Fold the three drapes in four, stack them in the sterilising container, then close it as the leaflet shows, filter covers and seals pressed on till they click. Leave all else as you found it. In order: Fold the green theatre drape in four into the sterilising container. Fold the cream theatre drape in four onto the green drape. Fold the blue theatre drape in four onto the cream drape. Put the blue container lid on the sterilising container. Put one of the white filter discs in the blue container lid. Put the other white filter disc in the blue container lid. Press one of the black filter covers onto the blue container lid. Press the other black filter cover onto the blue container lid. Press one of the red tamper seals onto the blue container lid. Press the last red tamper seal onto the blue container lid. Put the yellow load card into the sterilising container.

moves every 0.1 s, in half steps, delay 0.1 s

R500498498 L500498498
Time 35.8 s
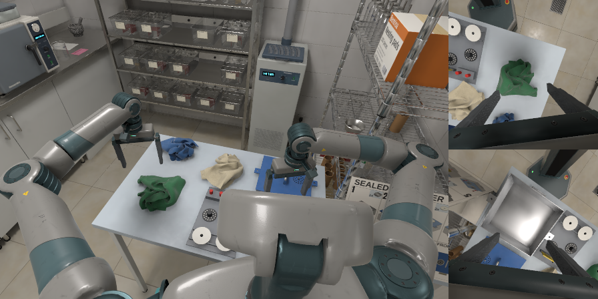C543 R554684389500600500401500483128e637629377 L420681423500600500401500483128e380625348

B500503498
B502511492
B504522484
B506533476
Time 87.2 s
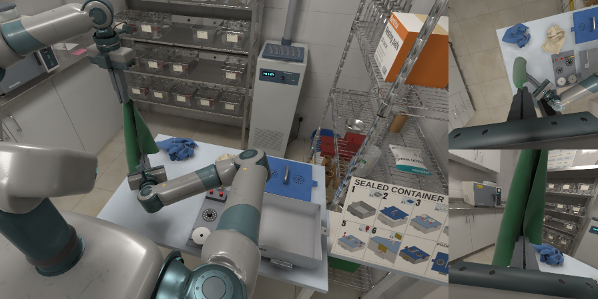C543 R418681435465518592594500535002e521644384 L416615432500600500594500467003e340572400

hold
hold
hold
hold
hold
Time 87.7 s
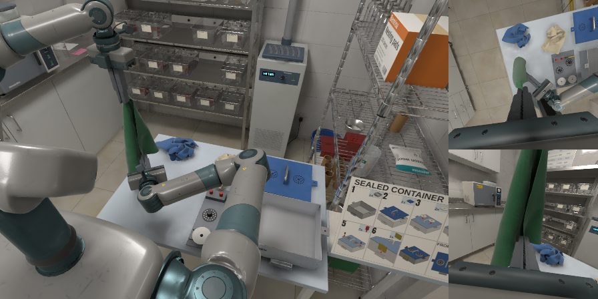C543 R418681435465518592594500535002e521643384 L416615432500600500594500467003e340572400

hold
hold
hold
hold
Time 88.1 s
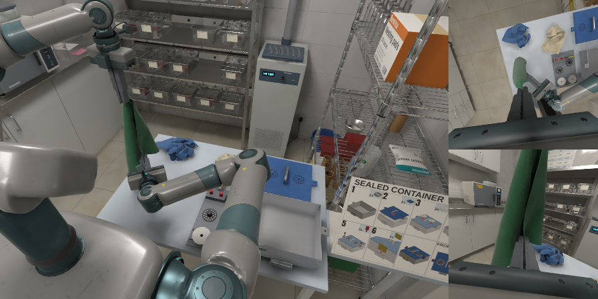C543 R418681435465518592594500535002e521643384 L416615432500600500594500467003e340572400

hold
hold
hold
hold
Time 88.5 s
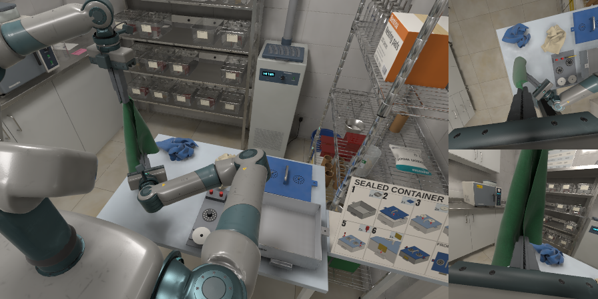C543 R418681435465518592594500535002e521643384 L416615432500600500594500467003e340572400

hold
R517498490494490497500 L498502496
R534496483485482493500 L494508497
R548494475479476490500 L492512497
R554494473475472488500 L492512499
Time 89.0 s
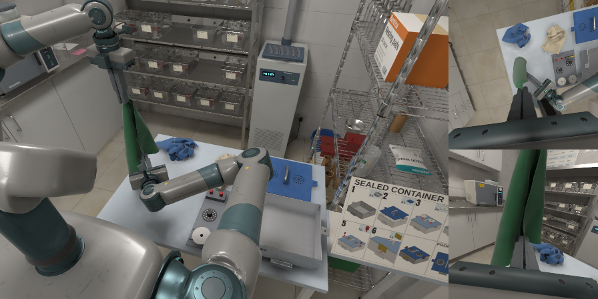C543 R419681434462521590592500539002e525641384 L415616432500600500594500467003e340572400

R553494471475472488500 L490512499
R553494471475470486500 L488512499502500502500
R552492473477470486500 L486514499
R550490475476470484500 L488514497
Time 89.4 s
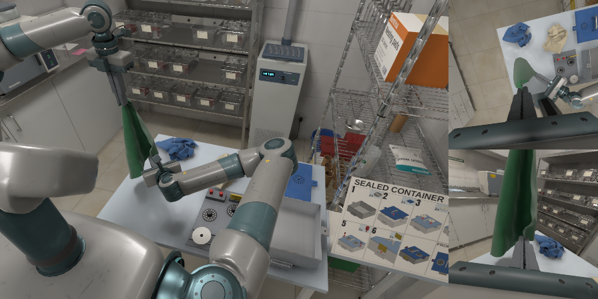C543 R428680430451535580585500552002e540627379 L413618432500600500594500467003e338574400

R548486477478470482500 L488514497500500500500e490506499
R548484479478470482500 L488512497
R548486481478472480500 L488512499
R548484481478472480500 L488512499
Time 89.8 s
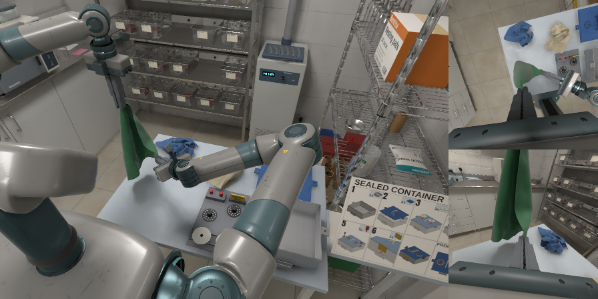C543 R436679427443548566576499565002e550609373 L411621432500600500594500467003e335575400

R544480482480472480500 L488514499
R542476482480472480500 L488514499
R540474482482470478500 L488514497
R539470484482470476500 L488512497
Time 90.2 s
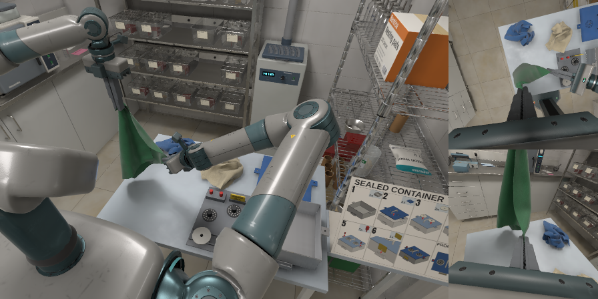C543 R443676424440561551565500576002e550587367 L409623433500600500594500467003e333576400

R539470484484472475500 L488512497
R539468484484472475500 L488512499
R537466484486472477500 L488514499
R533464487488472477500e415418472 L490514499
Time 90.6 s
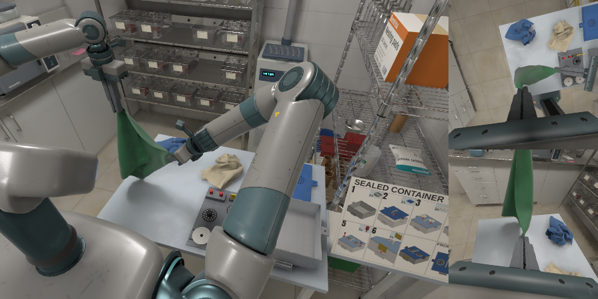C543 R449672422441573535552500586002e537563361 L407626433500600500594500467003e331578399

R531462487490472475500e438442478 L490512499
R531464487489472473500e454460482 L490512499
R533464487489472471500e460468486 L490512499
R533462487489474471500e463472488 L490514497
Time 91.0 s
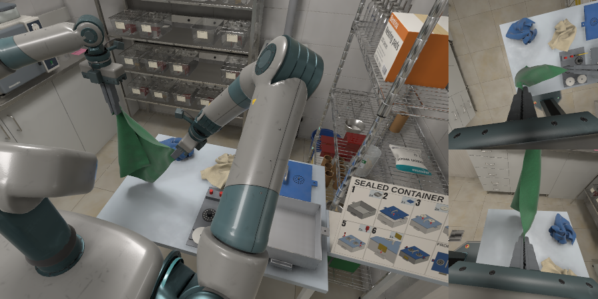C543 R453666421447582522537500593002e526551357 L405628433500600500594500467003e329579399

R529452487489480469500e450466483 L488514497
R525442488489488465500e434458478 L484516498
R523432488488494463500e419452472 L482518500
R521428488490498461500e417456472 L482520500
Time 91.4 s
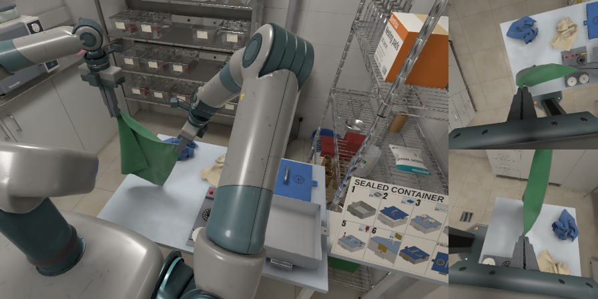C543 R458660419459591511526500597002e518545353 L403631433500600500594500467003e327581399

R515426490490498459500e421466478 L482520500
R509424493490500459500e430478487 L484522500
R504422496490500459500e438490498 L484522500
R500422496490500461500e446498505 L484522500
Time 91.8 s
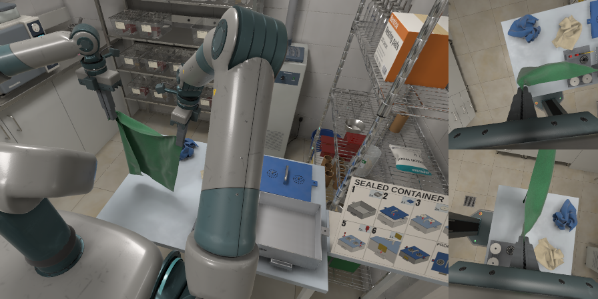C543 R460648418480598505525500597002e506538348 L400634434500600500594500467003e324584398

R500438496493500469500e461504510 L488514499
Re477506510
L498500496
hold
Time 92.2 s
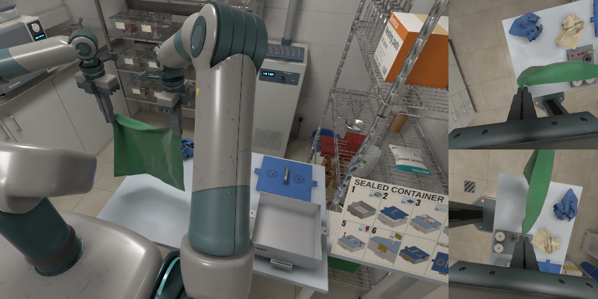C543 R460638418499600500525500597002e499537348 L397637434500600500594500467003e322585398

hold
hold
hold
hold
